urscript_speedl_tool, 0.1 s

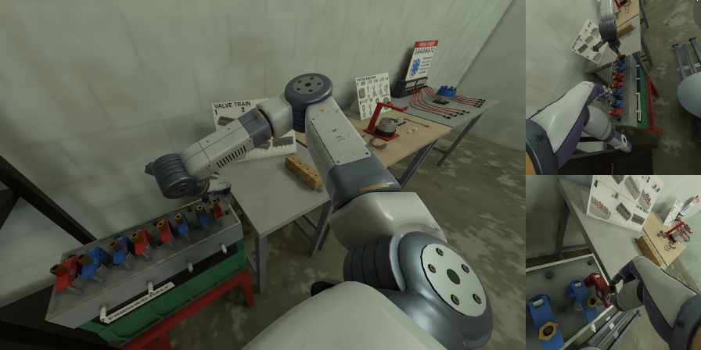R -152 427 371, -1 100 0, 40 1 92, 5, tips 15 33 125, 16 61 126, 7 45 63, -10 43 56, -22 42 51. L -449 229 9, 0 100 1, -50 0 -87, 96, tips 15 12 123, 21 -106 124, 4 -106 125, -13 -107 122, -28 -104 102. Base. Head -40 40. Camera 549, 0 64 76, 100 0 0

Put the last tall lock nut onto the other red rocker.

speedl(in_tool([0.000, 0.000, 0.000, 0.01, -0.02, -1.12]), a=5) # right
rq_move(226) # right
set_thumb([-0.002, -0.024, 0.000]) # right
set_index([-0.002, 0.027, -0.002]) # right
set_middle([0.000, 0.000, 0.011]) # right
set_ring([0.003, 0.001, 0.014]) # right
set_little([0.000, 0.000, 0.000]) # right
speedl(in_tool([0.000, 0.000, 0.000, 0.00, 0.00, 0.00]), a=5) # left
rq_move(0) # left
set_thumb([0.000, 0.000, 0.000]) # left
set_index([0.000, 0.000, 0.000]) # left
set_middle([0.000, 0.000, 0.000]) # left
set_ring([0.000, 0.000, 0.000]) # left
set_little([0.000, 0.000, 0.000]) # left
set_base([0.000, 0.000, 0.00])
set_head([0.00, 0.00])
